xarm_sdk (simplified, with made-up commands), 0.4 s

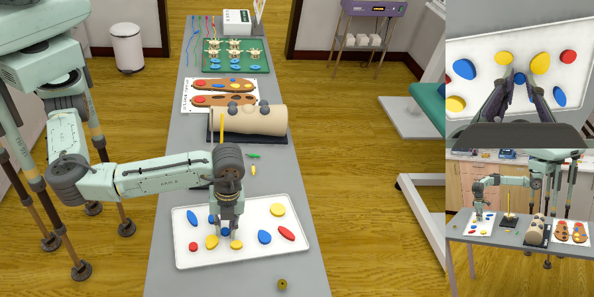R 822 -3 29, 1 0 -100, -80 -59 -1, 23. Base. Camera 1092 -448 798, -40 62 -68, 83 56 3
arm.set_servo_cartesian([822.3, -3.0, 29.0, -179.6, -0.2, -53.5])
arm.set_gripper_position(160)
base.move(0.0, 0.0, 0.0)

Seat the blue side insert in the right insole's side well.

arm.set_servo_cartesian([811.8, -6.7, 54.2, -175.0, -3.9, -53.4])
arm.set_gripper_position(128)
base.move(0.0, -0.1, 0.0)
